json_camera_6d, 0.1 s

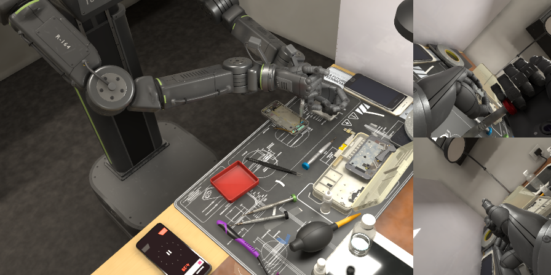R 265 -152 891, 93 -37 10, 33 66 -67, 0, tips 46 84 65, 19 39 48, 4 38 45, -11 35 39, -24 36 53. L 266 -57 912, -19 76 -62, -97 -7 21, 11, tips 15 -22 90, 14 -57 92, 5 -36 62, -8 -34 56, -18 -33 50. Base. Camera 763, -11 -65 -75
{"right": {"position": [0.265, -0.152, 0.891], "rotation": [-0.182, -0.653, -0.735, 0.334, 0.663, -0.671], "gripper": 0.000, "thumb": [0.046, 0.084, 0.065], "index": [0.019, 0.039, 0.048], "middle": [0.004, 0.038, 0.045], "ring": [-0.011, 0.035, 0.039], "little": [-0.024, 0.036, 0.053]}, "left": {"position": [0.266, -0.057, 0.912], "rotation": [-0.116, -0.649, -0.752, -0.975, -0.071, 0.212], "gripper": 0.011, "thumb": [0.015, -0.022, 0.090], "index": [0.014, -0.057, 0.092], "middle": [0.005, -0.036, 0.062], "ring": [-0.008, -0.034, 0.056], "little": [-0.018, -0.033, 0.050]}, "base": [0.000, 0.000, 0.000]}

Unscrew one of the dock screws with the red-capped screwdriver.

{"right": {"position": [0.264, -0.152, 0.891], "rotation": [-0.181, -0.654, -0.735, 0.334, 0.662, -0.671], "gripper": 0.000, "thumb": [0.046, 0.084, 0.065], "index": [0.019, 0.041, 0.047], "middle": [0.004, 0.040, 0.045], "ring": [-0.011, 0.037, 0.038], "little": [-0.024, 0.037, 0.053]}, "left": {"position": [0.267, -0.061, 0.915], "rotation": [-0.116, -0.649, -0.752, -0.975, -0.071, 0.212], "gripper": 0.011, "thumb": [0.014, -0.022, 0.090], "index": [0.015, -0.056, 0.092], "middle": [0.005, -0.036, 0.062], "ring": [-0.008, -0.034, 0.056], "little": [-0.018, -0.033, 0.050]}, "base": [0.000, 0.000, 0.000]}
